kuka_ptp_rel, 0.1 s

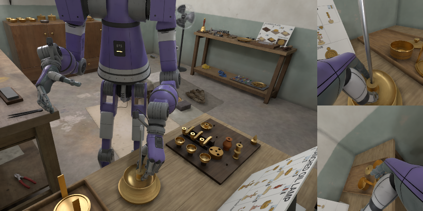R joints -4 10 4 138 32 -62 79, 395 -120 1044, 44 85 -30, 77 -52 -36, 96, tips 15 -12 123, 21 106 124, 4 106 125, -13 107 122. L joints 15 11 -11 91 5 -48 48, 494 151 814, 21 -40 -89, -90 -44 -1, 17, tips 15 -25 125, 15 -69 126, 6 -43 74, -10 -40 66. Torso joints 524. Base. Camera 1003 184 1365, -87 1 -49, -2 100 7

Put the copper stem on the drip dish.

L: PTP_REL {A1 -0.50, A2 1.00, A3 0.29, A4 1.92, A5 0.88, A6 -1.25, A7 0.02}
L: GRIP(19.9)
